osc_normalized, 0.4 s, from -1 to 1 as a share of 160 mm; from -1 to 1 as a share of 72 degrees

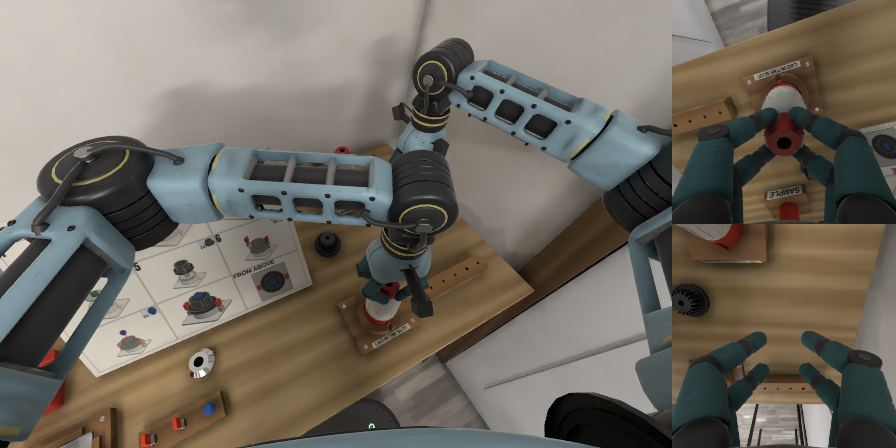R 533 -207 922, 0 0 -100, 38 -93 0, 31, tips 18 -24 131, 19 24 131, -19 23 131, -19 -23 131. L 315 -114 902, 0 0 -100, -7 100 0, 8, tips 20 11 129, 19 -13 130, -19 -12 129, -19 12 129. Base. Head -6 53. Camera 128 -9 1331, 60 -6 -80, -10 -99 0

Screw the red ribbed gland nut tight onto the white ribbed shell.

[0.000, 0.000, 0.000, 0.000, 0.000, 0.000, 0.44, 0.000, 0.000, 0.000, 0.000, 0.000, 0.000, 0.000, 0.000, 0.000, 0.000, 0.000, 0.000, 0.003, -0.001, 0.000, 0.001, 0.000, 0.009, 1.00, 0.003, 0.069, 0.037, 0.000, -0.095, 0.063, 0.000, -0.093, 0.059, 0.000, 0.094, 0.063, 0.000, 0.000, 0.000, 0.000, 0.000]
